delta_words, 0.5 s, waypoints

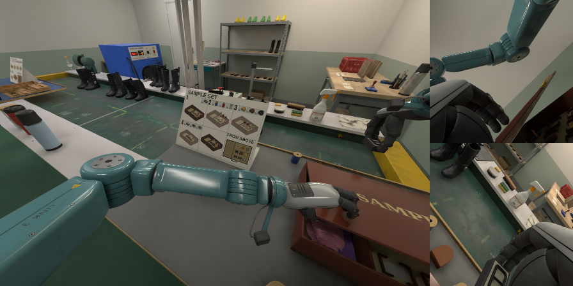R 480 254 342, 8 99 -7, 36 4 93, 45, tips 15 17 124, 21 76 125, 4 78 125. L 269 324 158, 73 68 -6, -68 73 6, 36, tips 15 -22 124, 21 -73 125, 4 -73 125. Base. Head 0 37. Camera 489, 0 60 80, 100 0 0

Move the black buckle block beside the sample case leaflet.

R left 73 down 13 away 36 tipaway 1 ccw 15 tipleft 1 close 15t501515498i499490499m500495500 L up 1 tipaway 0 close 1t500499501i500500500m499500500 B500500500 E500500
